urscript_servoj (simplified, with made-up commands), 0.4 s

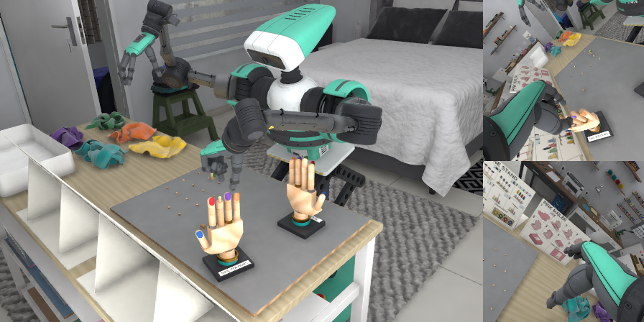R joints 119 63 -50 104 -95 112 -144, 461 -302 1194, 0 -1 -100, 100 0 0, 96, tips 15 -12 123, 21 106 124, 4 106 125, -13 107 122, -28 104 102. L joints 122 41 -93 54 138 -97 -75, 590 228 1056, 1 -9 -100, 13 99 -8, 16, tips 15 -25 125, 15 -68 125, 7 -43 74, -10 -41 66, -22 -40 59. Torso joints 162. Base. Camera 1127 875 1512, -60 -67 -44, -72 69 -6
right: servoj([2.0715, 1.1010, -0.8700, 1.8097, -1.6650, 1.9593, -2.5161])
right: rq_move(0)
right: set_thumb([0.015, -0.012, 0.123])
right: set_index([0.021, 0.106, 0.124])
right: set_middle([0.004, 0.106, 0.125])
right: set_ring([-0.013, 0.107, 0.122])
right: set_little([-0.028, 0.104, 0.102])
left: servoj([2.1267, 0.7202, -1.6161, 0.9492, 2.4010, -1.6905, -1.3146])
left: rq_move(213)
left: set_thumb([0.015, -0.025, 0.125])
left: set_index([0.015, -0.068, 0.125])
left: set_middle([0.007, -0.043, 0.074])
left: set_ring([-0.010, -0.041, 0.066])
left: set_little([-0.022, -0.040, 0.059])
set_torso([0.162])
set_base([0.000, 0.000, 0.0000])

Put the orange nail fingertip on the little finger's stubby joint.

left: servoj([2.1075, 0.7107, -1.6098, 0.9401, 2.3969, -1.7049, -1.3529])
left: set_ring([-0.010, -0.041, 0.065])
left: set_little([-0.022, -0.039, 0.059])
